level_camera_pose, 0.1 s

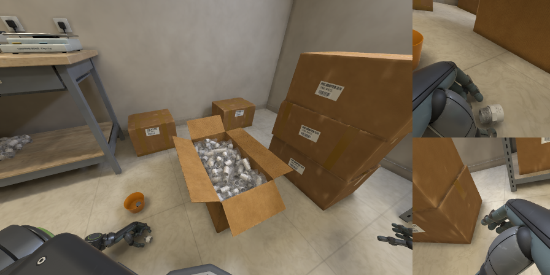R 740 631 234, -36 63 69, 93 15 35, 114, tips 18 -13 147, 25 124 148, 5 125 149, -15 125 145, -33 123 122. L -354 933 325, 75 65 -16, -21 0 -98, 33, tips 18 -21 148, 18 -91 149, 7 -52 89, -12 -48 79, -25 -46 71. Camera 955, 0 57 82, 100 0 0
R685658308464563569593515535114t500500500i500500500m500500500r500500500l500500500 L411733331575565484479500402033t500500500i500500500m500500500r500500500l500500500

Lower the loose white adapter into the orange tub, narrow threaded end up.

L411734331575564483478500403030t500496500i500503500
